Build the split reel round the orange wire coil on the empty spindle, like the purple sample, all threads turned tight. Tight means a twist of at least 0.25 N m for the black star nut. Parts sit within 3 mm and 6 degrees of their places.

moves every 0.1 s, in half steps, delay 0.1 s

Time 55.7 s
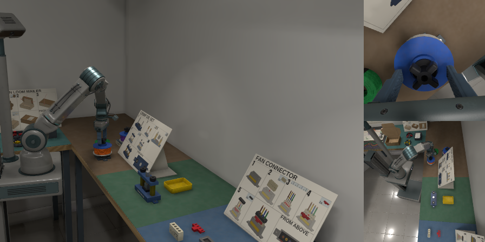C517 R386687744500600500483500401070e391582669

R502484499
R500468500
R497442499
R495424493500500500540
R489418476
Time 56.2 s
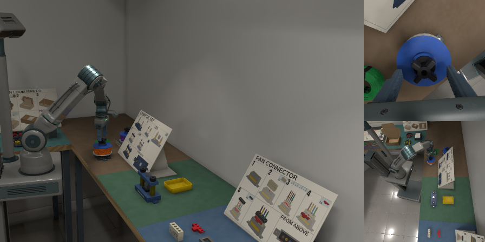C517 R386681744500600500482501402070e389579667

R478424459e456458446
R468436446e451456440
R464450441e445458440
R471468451e452468452
R480480465e466480468
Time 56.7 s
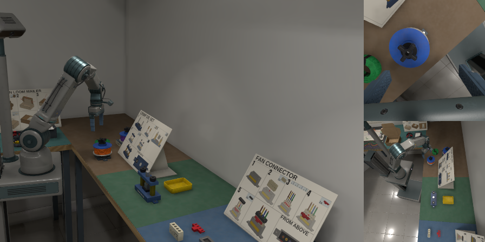C517 R380662734501600501482501402110e377567653

R492490484e485490484
Re496498495
hold
R500500500
hold
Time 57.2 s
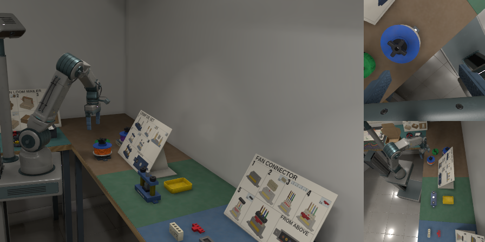C517 R377660729500600501482501402110e372565648

hold
hold
hold
hold
hold
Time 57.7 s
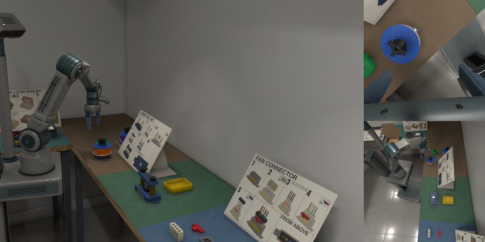C517 R377660729500600501482501402110e372565648

hold
hold
hold
hold
hold
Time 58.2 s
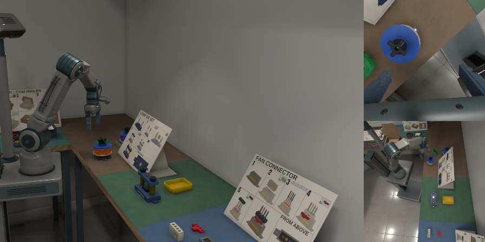C517 R377660729500600501482501402110e372565648

done
